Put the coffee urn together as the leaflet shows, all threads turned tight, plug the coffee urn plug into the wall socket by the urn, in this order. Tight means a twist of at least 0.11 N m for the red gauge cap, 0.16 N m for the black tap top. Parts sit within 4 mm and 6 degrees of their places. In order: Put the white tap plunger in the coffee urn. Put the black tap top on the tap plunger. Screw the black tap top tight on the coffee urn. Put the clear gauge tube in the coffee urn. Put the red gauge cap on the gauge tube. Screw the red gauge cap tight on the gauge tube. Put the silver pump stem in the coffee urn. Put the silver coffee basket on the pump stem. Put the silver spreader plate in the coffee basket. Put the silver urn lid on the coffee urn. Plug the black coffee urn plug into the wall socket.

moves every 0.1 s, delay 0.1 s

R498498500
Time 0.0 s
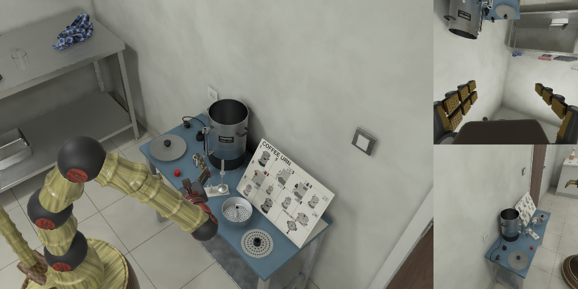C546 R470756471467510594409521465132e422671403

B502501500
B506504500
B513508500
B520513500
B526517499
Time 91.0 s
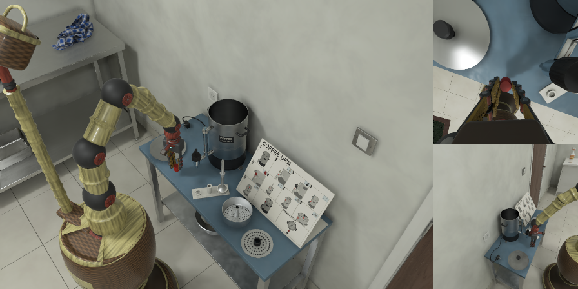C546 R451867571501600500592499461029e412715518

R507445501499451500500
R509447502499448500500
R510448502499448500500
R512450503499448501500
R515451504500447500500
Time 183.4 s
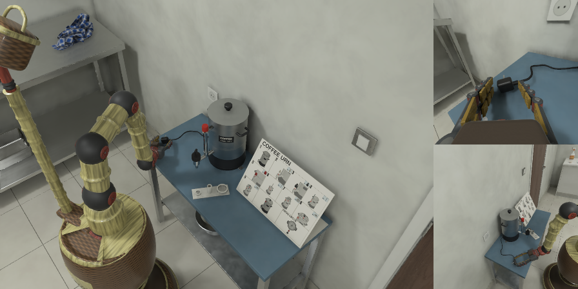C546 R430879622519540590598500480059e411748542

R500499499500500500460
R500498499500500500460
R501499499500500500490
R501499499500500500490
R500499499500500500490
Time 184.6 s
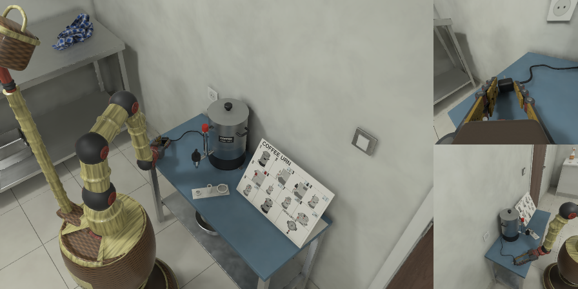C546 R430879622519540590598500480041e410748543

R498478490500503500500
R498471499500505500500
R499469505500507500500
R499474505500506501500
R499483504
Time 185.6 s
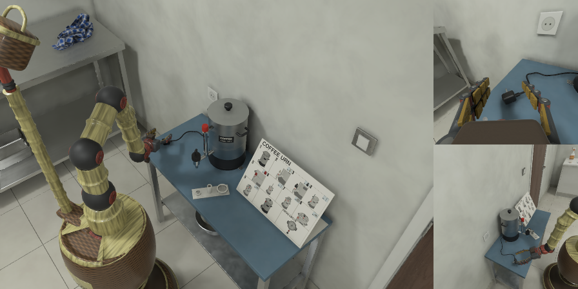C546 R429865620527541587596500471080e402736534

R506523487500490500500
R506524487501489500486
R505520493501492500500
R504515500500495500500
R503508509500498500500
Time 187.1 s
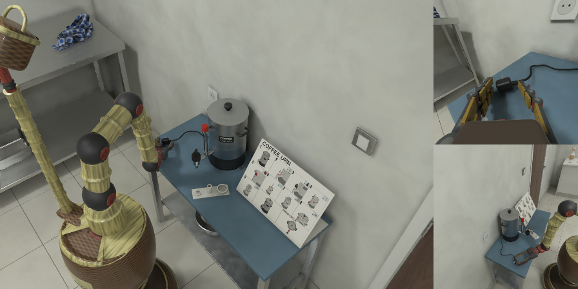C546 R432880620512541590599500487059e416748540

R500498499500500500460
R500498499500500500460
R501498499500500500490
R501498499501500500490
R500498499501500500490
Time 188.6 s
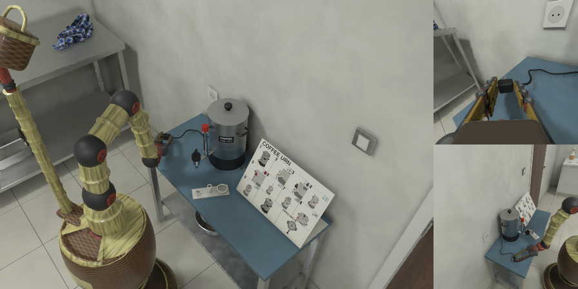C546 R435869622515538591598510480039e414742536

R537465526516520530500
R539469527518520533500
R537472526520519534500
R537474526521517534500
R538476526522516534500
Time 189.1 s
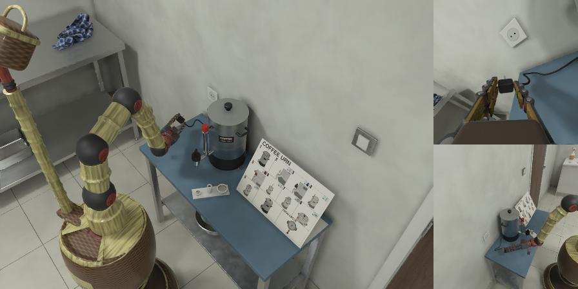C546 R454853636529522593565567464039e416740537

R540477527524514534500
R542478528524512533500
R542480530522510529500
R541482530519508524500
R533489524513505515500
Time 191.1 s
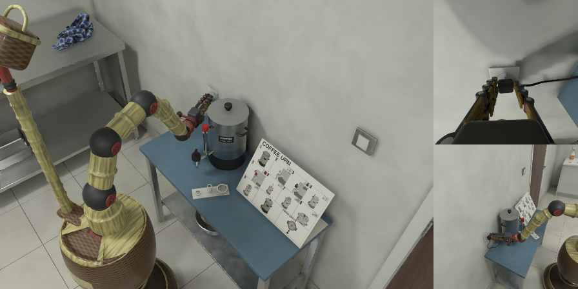C546 R490842660545501589499600499039e428753549

hold
R506496503
R508497506
R510497508
R510497507
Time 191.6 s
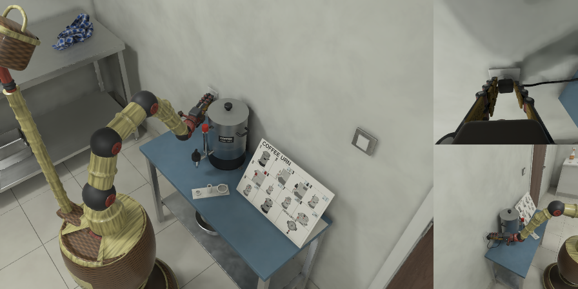C546 R491842661545501590499600500039e429754549

R512498510
R514498512
hold
hold
hold
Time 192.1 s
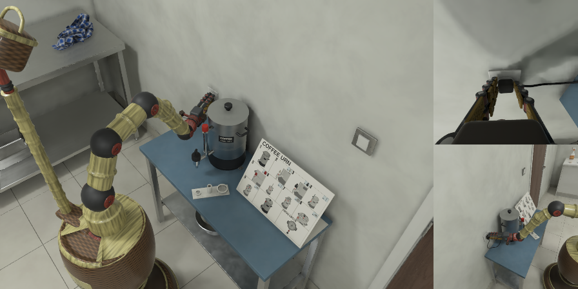C546 R492842662544501590499600499039e430755550

R512498510
R514498511
hold
hold
R514498511
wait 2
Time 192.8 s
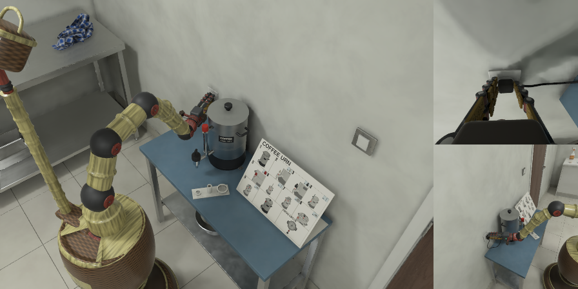C546 R492841662543501590499600499039e431755550

R510498508
R506498504
R502498500
R499498497
R498498497
hold
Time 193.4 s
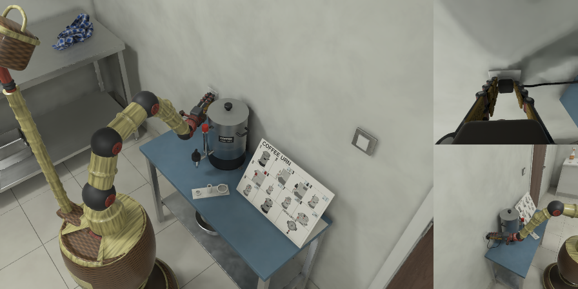C546 R492841662544501590499600499039e430754550

R499498496
hold
hold
R500498497
R501498498501500499523
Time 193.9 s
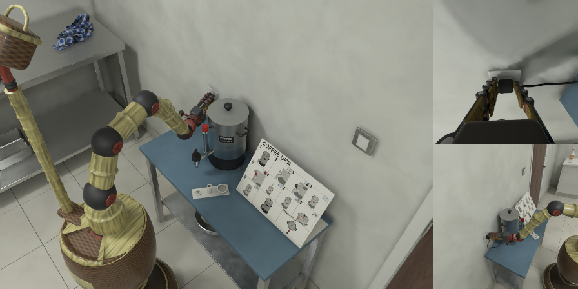C546 R492841662545501589499600499039e429753549

R501498499
hold
hold
hold
R501499499
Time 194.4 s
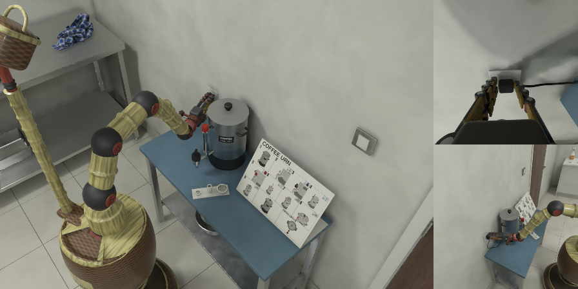C546 R492841662544500590500600500045e429754550

hold
hold
hold
hold
R492498492
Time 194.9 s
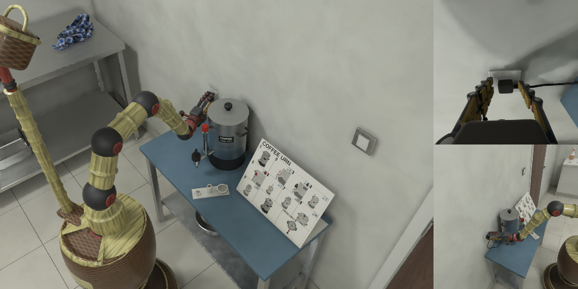C546 R492842662545500589500600500062e429754550

R483498485500500500528
R476497479
R473497478
R469498476
R467499475
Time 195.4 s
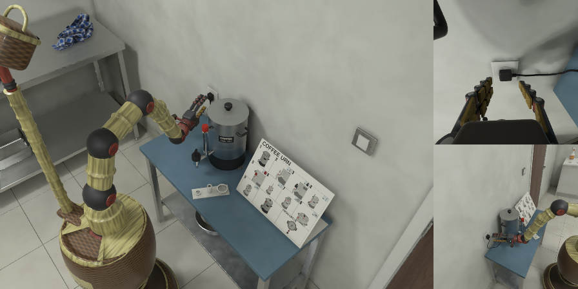C546 R482841654545500589500600500069e425750547

R471499478
R478498483
R488498490
hold
hold
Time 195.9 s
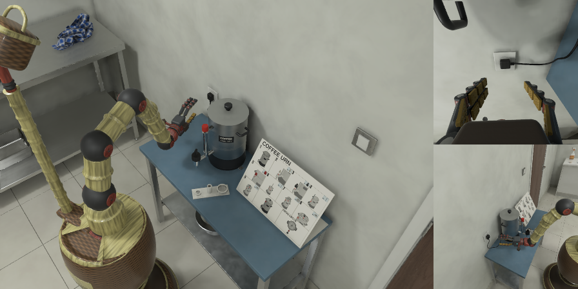C546 R470841645545500589500600500090e418746544

hold
hold
hold
hold
hold
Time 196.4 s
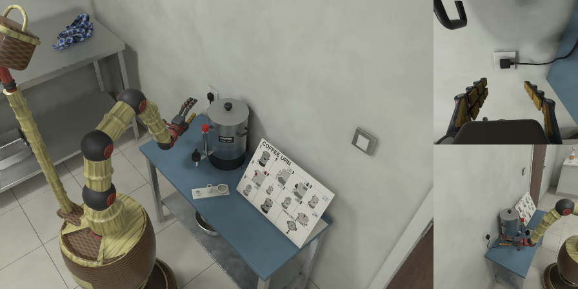C546 R470841645545500589500600500090e418746544

hold
hold
hold
hold
hold
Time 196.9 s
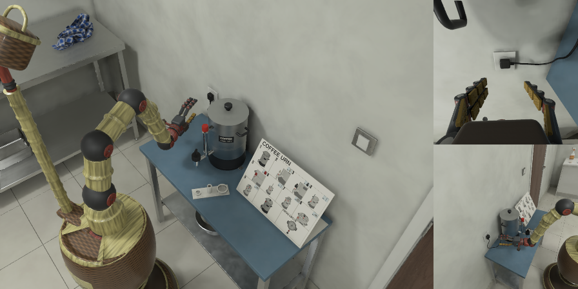C546 R470842645545500589500600500090e418746544

done
